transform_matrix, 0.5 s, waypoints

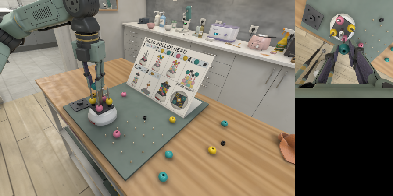R 582 -97 201, 0 0 -100, 38 -93 0, 26. Base. Camera 300 -506 470, 69 44 -57, 57 -82 6
matrix: 0.926 0.378 0.000 0.582 0.378 -0.926 0.004 -0.097 0.001 -0.003 -1.000 0.201; gripper: 0.026
base: 0.000 0.000 0.000

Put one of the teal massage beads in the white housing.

matrix: 0.926 0.378 0.001 0.582 0.378 -0.926 0.003 -0.097 0.002 -0.002 -1.000 0.154; gripper: 0.017
